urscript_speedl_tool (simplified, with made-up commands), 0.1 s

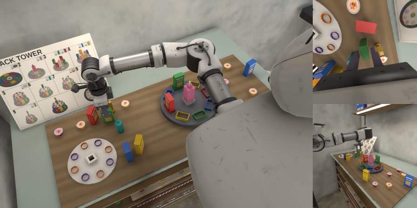R -248 771 587, -1 100 0, -22 0 98, 34. Base. Camera 862, -4 78 62, 100 6 0

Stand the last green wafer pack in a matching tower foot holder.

speedl(in_tool([0.001, 0.001, 0.039, 0.00, 0.00, 0.00]), a=5)
rq_move(176)
set_base([0.000, 0.000, 0.00])
